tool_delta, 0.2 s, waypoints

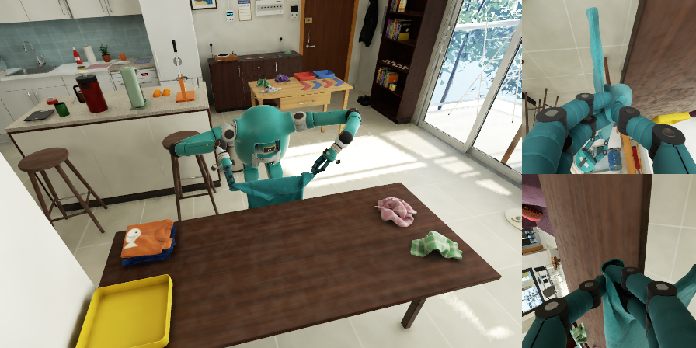R -185 836 1095, 29 61 -74, -12 79 61, 0, tips 0 -7 147, 12 4 148, -12 5 148. L 258 833 1189, -67 70 -26, 20 -17 -96, 0, tips 0 7 146, 12 -5 146, -12 -3 148. Base. Camera 959, -3 58 82, 100 5 0

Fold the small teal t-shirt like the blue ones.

R504483522t500515493i500487495m500488494 L504528503t500488494i500509496m500512494 B500500500
